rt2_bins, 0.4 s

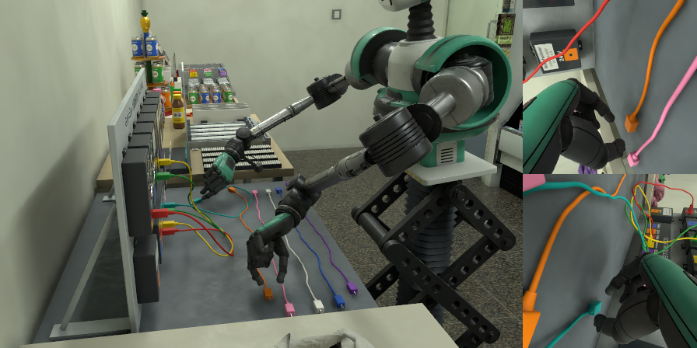R 569 -264 790, 77 3 -64, -3 100 0, 16, tips 15 25 124, 15 69 125, 6 43 74, -9 40 66, -21 39 59. L 466 276 799, 1 78 -62, -100 2 1, 14, tips 15 -26 124, 15 -67 125, 6 -44 74, -10 -40 66, -22 -39 59. Base. Camera 626 1168 1336, -15 -93 -32, -99 16 -1

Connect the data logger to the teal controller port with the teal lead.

0 135 126 129 126 142 175 211 128 128 128 128 128 128 128 128 128 128 128 128 128 128 128 128 128 128 128 128 128 217 128 128 128 128 128 128 128 128 128 128 128 128 128 128 128 128 128 128
